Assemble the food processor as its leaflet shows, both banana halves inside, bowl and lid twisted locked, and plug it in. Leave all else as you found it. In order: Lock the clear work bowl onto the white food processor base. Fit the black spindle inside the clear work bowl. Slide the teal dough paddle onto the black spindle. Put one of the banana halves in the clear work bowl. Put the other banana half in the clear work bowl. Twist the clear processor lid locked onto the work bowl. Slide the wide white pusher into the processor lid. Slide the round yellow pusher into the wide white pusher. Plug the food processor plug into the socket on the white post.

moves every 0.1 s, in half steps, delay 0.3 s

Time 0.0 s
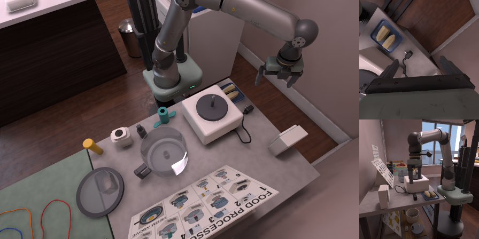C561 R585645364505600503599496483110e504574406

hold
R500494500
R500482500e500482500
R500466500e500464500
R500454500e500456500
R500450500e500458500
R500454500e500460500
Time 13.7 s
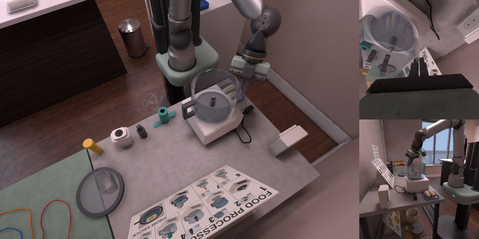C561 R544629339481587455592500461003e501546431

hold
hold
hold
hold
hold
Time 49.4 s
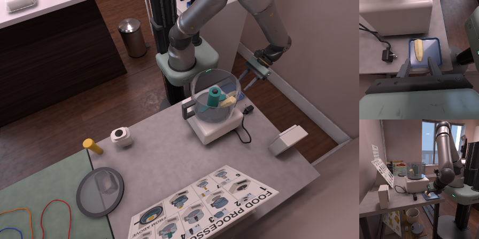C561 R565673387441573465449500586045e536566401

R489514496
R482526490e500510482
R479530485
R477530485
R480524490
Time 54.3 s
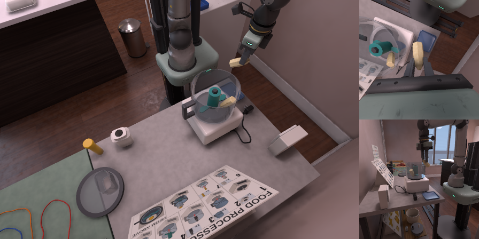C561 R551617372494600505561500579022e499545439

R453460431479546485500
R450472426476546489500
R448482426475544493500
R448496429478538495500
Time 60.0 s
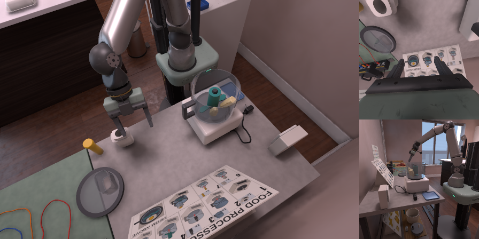C561 R456630309516589458594499534080e483550412

R428550446498490500500
R428552446498490500500
R431552450498490500500
R438548456498492500500
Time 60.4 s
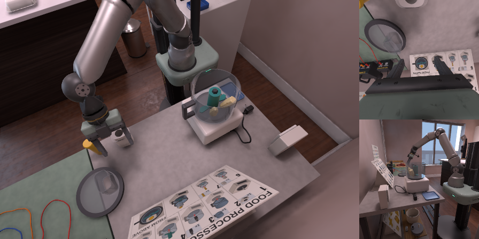C561 R438640297520589459590500544080e470560396

R449542460498494502500
R460538469498496502500
R474532478
R483526486500498500500
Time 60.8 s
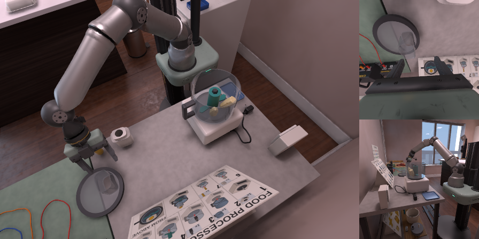C561 R423652286524588460586499550080e457576382

R491514494
hold
hold
hold
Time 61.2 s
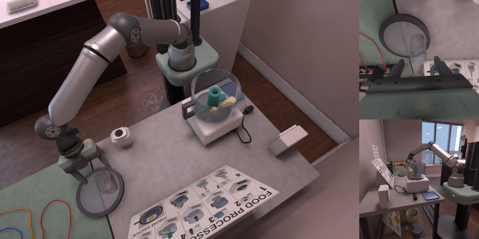C561 R416659281525588460585500553080e451585377

R504512493
R509526488
R512536484
R512534484
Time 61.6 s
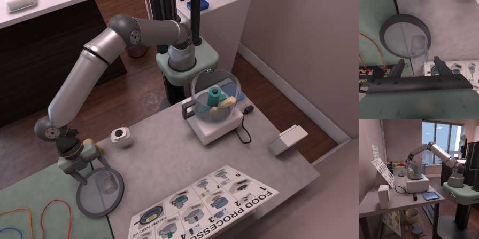C561 R416660281525588460585500553080e451586377

R510536484
R509534486
R509528488
R506520489
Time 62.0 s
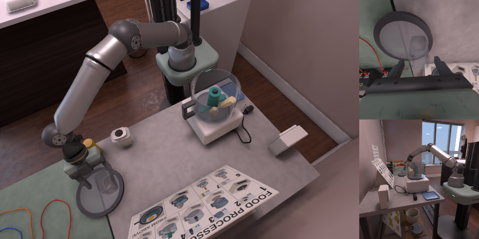C561 R418665278525588460585500553080e451590374

R503510495
hold
hold
hold
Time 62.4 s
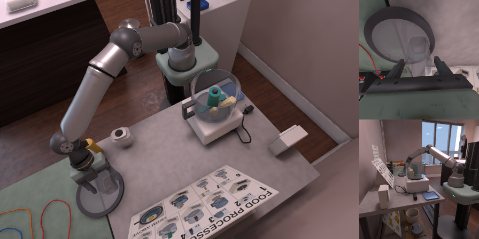C561 R420672275525588460585500553080e451593371

R500502500500500500460
R500500500500500500460
R500500500500500500460
R500500500500500500490
R500500500500500500490
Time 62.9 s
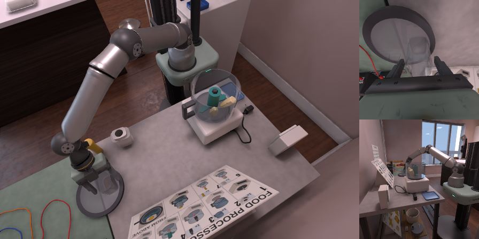C561 R420673274525588460585500553075e451594371

R500500500500500500490
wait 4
R502474502500504500500
R507446506500506500500
R523426515500510500500
R540422525500516500500
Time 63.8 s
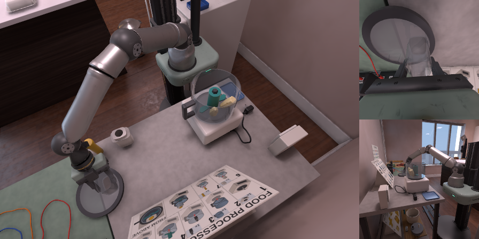C561 R420673274525588460585500552054e451594371

R556422534500520500500
R563430540500524500500
R568434543500524500500
R570436546500524500500
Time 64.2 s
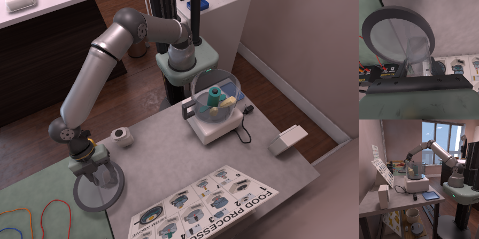C561 R427657279520588458590500543054e457581377

R572440544500526500500
R572442544500526500500
R572444546502526500500
R573444548502526500500
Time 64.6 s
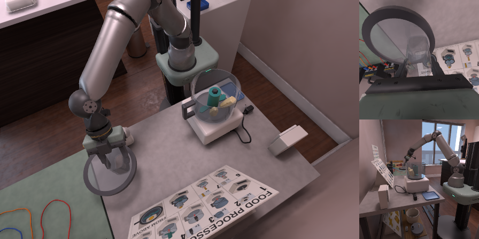C561 R442643288512588454597500525054e472564390

R574442547500526500500
R572442546500526500500
R572442546500526500500
R572444546500524500500
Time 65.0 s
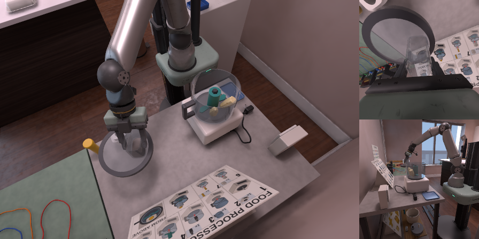C561 R459630299502588453600500504054e486553405

R566444543502522500500
R560448537502518500500
R553454532500514500500
R543460528500512500500
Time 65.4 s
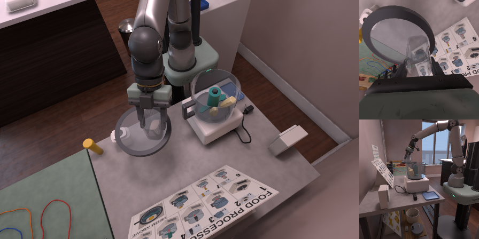C561 R474617309493588453599500484054e493547422

R533468519500510500500
R526476514
R512488509500502502500
R503496503
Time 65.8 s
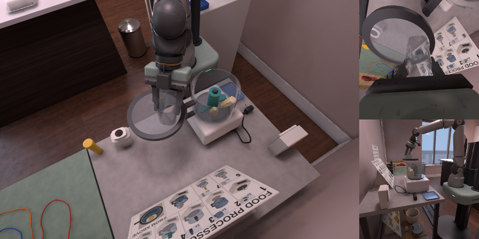C561 R485608316488588454596500473054e493545432

hold
hold
R500498500
B500507500
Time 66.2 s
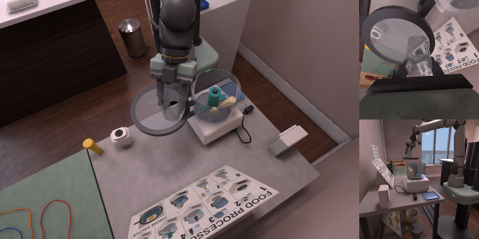C561 R488606317486588454596500471054e493545434

B500520500
B500534500
B500545500
B500553500
B500558500
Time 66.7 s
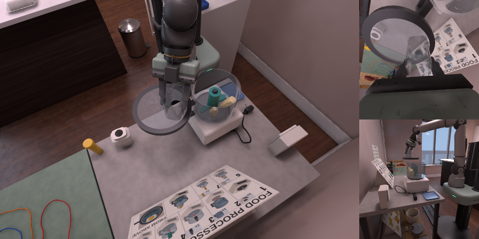C561 R491606319487588454596500472054e497545436

B500559500
B499557500
B499551500
B500542500
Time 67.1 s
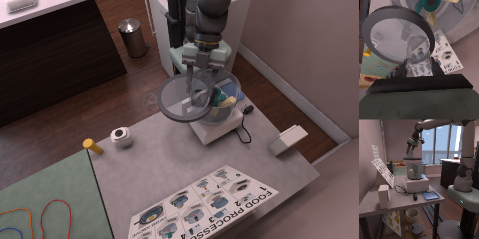C561 R511606330486588454596500472054e517545447

B500530500
B500517500
hold
hold
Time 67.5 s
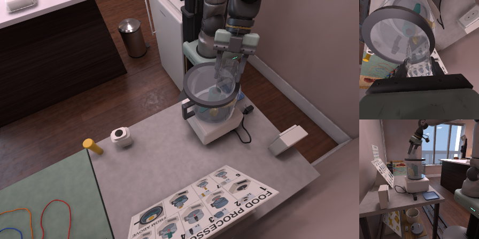C561 R531605341486588454596500471054e537545458

R495510497 B500500500
R495522493502500498500
R497528495
R497528497
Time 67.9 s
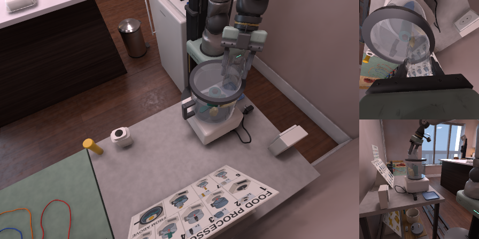C561 R535606343486588454596500471054e540545460

R500522502
R500516500
R500508500
hold
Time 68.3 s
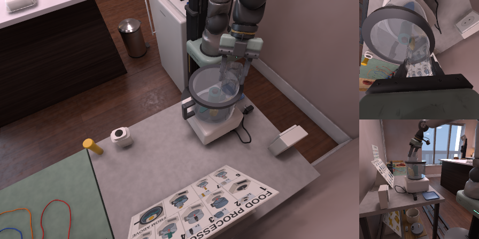C561 R534611342487588455596500472054e541545458

hold
R497502497500508500500
R493502492500520500500
R492502490500528500500
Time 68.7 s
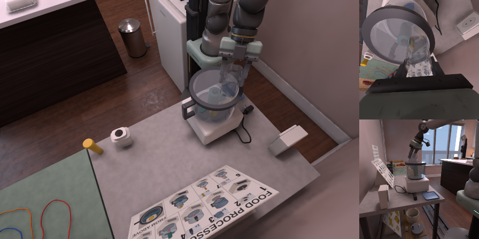C561 R535613342487588455596500471054e541545458

R490502490500534500500
R488502489500536500500
R488502491500536500500
R486502491500536500500
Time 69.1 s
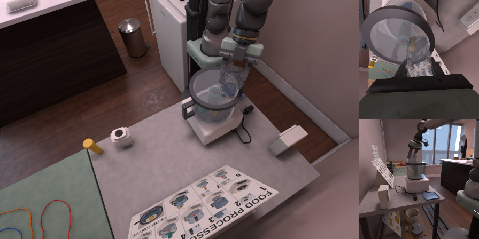C561 R534613341481588457591500459054e542546455

R485502493500536500500
R485502493500536500500
R485502495500536500500
R485502495500532500500
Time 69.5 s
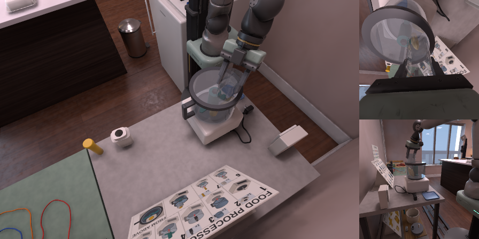C561 R531613339470588464576500435054e545547449

R486502497500528500500
R488502497500524500500
R490502498500520500500
R494500499500512500500
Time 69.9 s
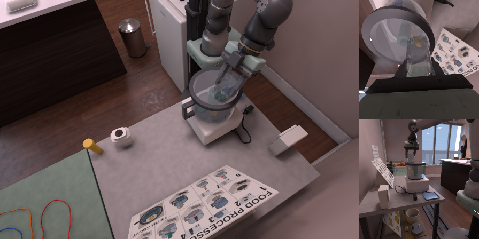C561 R528614337461588474557500417054e547549442

hold
R496496499
R496492499
hold
hold
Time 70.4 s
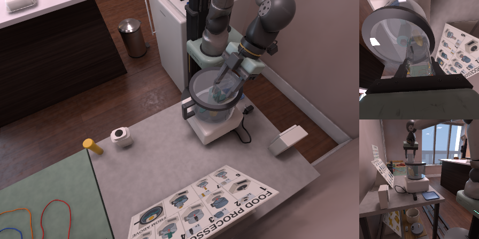C561 R527614337459588478547500412054e548550439

R500498500500500500500
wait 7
R500500500500500500518
hold
hold
hold
hold
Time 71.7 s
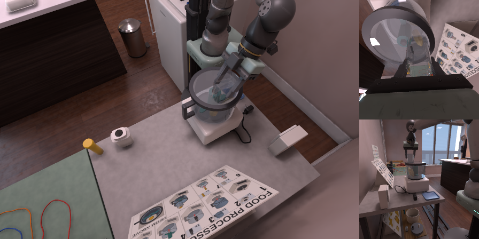C561 R527614337459588478547500412068e548550440

hold
R496472501500508500500
R486444499
R460440497498504500500
R429454495500502502500
R408482492499502504500
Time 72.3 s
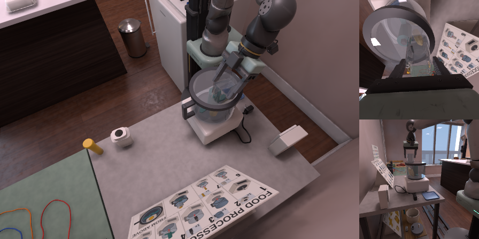C561 R527611337458588479545500411072e548550439

R400512491
R400530491498504502500
R402538491497504503500
R404542492499502504500
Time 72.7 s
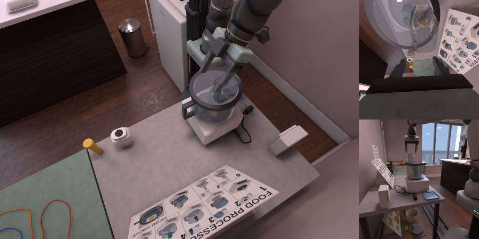C561 R513602336457588479543500410072e545550438

R404546492499502504500
R408552491497504503500
R410554491
R410554491497502503500
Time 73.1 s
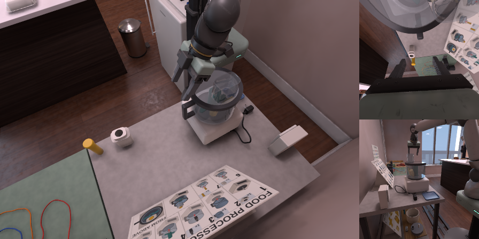C561 R491610334455587480541500409072e541552433

R412556491497504503500
R414558490
R415562488499502504500
R417564488499502504500
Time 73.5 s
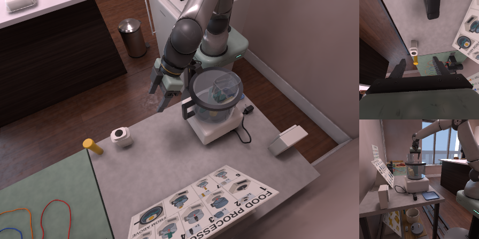C561 R470622332452585479539499408072e536556425

R421564489497502503500
R426564490
R435560488500502502500
R447552489500502502500
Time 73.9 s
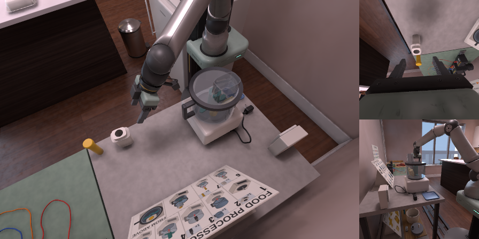C561 R451635330450584480537500407072e528563414

R457544489
R469536491498502502500
R479530493
R491514496
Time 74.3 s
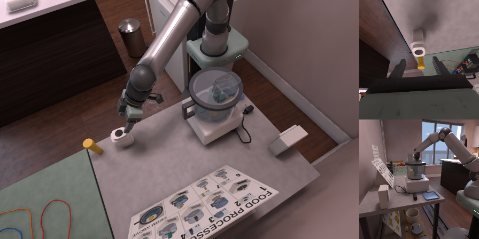C561 R436649327449584481535500406072e520571406

hold
R500500500
hold
R500502500500498500500
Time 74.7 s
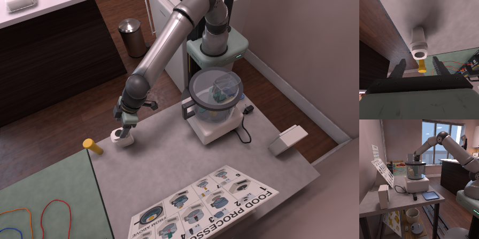C561 R431655326448583480534499406072e516576403

R495514497502494502500
R489528494502492502500
R485534493502494500500
R481530492500496500500
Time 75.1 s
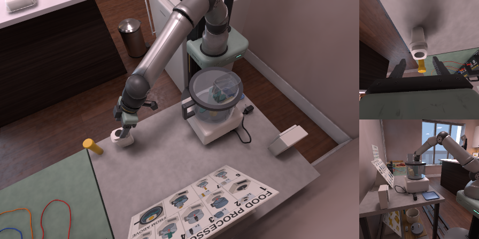C561 R430655326448583480535499407072e516576403

R485528493
R487522495
R493510496
hold
